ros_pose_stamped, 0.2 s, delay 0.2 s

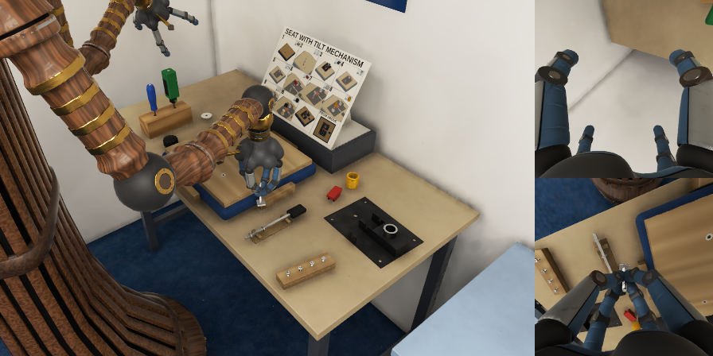R 526 16 925, -1 0 -100, 66 75 -1, 2, tips 0 -9 179, 10 0 179, 0 13 179, -11 0 179. L 362 773 1152, 35 65 -67, -17 -66 -73, 195, tips 0 110 179, 110 0 179, 0 -110 179, -110 0 179. Base. Camera 306 -968 1772, 19 76 -62, 97 -25 -2
right_pose: {position: {x: 0.5263, y: 0.0160, z: 0.9245}, orientation: {x: -0.353, y: -0.935, z: 0.004, w: 0.003}}
right_gripper: {position: 0.0017}
right_thumb: {thumb_x: 0.0000, thumb_y: -0.0086, thumb_z: 0.1794}
right_index: {index_x: 0.0104, index_y: 0.0004, index_z: 0.1787}
right_middle: {middle_x: 0.0003, middle_y: 0.0127, middle_z: 0.1794}
right_ring: {ring_x: -0.0111, ring_y: 0.0003, ring_z: 0.1790}
left_pose: {position: {x: 0.3616, y: 0.7733, z: 1.1515}, orientation: {x: -0.901, y: 0.151, z: -0.129, w: 0.384}}
left_gripper: {position: 0.1954}
left_thumb: {thumb_x: 0.0000, thumb_y: 0.1098, thumb_z: 0.1788}
left_index: {index_x: 0.1098, index_y: 0.0000, index_z: 0.1788}
left_middle: {middle_x: 0.0000, middle_y: -0.1098, middle_z: 0.1788}
left_ring: {ring_x: -0.1098, ring_y: 0.0000, ring_z: 0.1788}
base: {forward: 0.0000, left: 0.0000, turn_left: 0.000}

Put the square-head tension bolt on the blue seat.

right_pose: {position: {x: 0.4962, y: 0.1069, z: 0.9360}, orientation: {x: -0.258, y: -0.966, z: 0.000, w: 0.002}}
right_gripper: {position: 0.0000}
right_thumb: {thumb_x: 0.0000, thumb_y: 0.0032, thumb_z: 0.1725}
right_index: {index_x: -0.0035, index_y: 0.0012, index_z: 0.1698}
right_middle: {middle_x: -0.0008, middle_y: -0.0043, middle_z: 0.1695}
right_ring: {ring_x: 0.0046, ring_y: 0.0002, ring_z: 0.1692}
left_pose: {position: {x: 0.3616, y: 0.7733, z: 1.1516}, orientation: {x: -0.901, y: 0.151, z: -0.130, w: 0.385}}
